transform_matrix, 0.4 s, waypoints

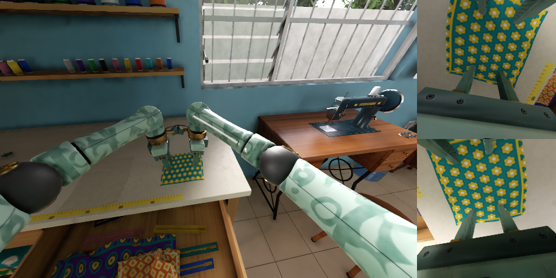R 656 -31 175, 0 13 -99, 100 1 0, 44. L 653 74 174, 0 -13 -99, -100 -2 0, 44. Base. Head -10 35. Camera 219 -15 587, 81 -14 -57, -17 -98 0
right matrix: -0.010 1.000 -0.001 0.656 0.992 0.010 0.127 -0.031 0.127 0.000 -0.992 0.175; gripper: 0.044
left matrix: 0.018 -1.000 0.004 0.653 -0.992 -0.019 -0.126 0.074 0.126 -0.002 -0.992 0.174; gripper: 0.044
base: 0.000 0.000 0.000
head: -0.174 0.612

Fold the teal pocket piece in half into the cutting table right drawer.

right matrix: -0.010 1.000 0.005 0.657 0.993 0.010 0.117 -0.030 0.117 0.007 -0.993 0.156
left matrix: 0.017 -1.000 0.003 0.655 -0.992 -0.018 -0.125 0.072 0.125 -0.001 -0.992 0.155
head: -0.176 0.612
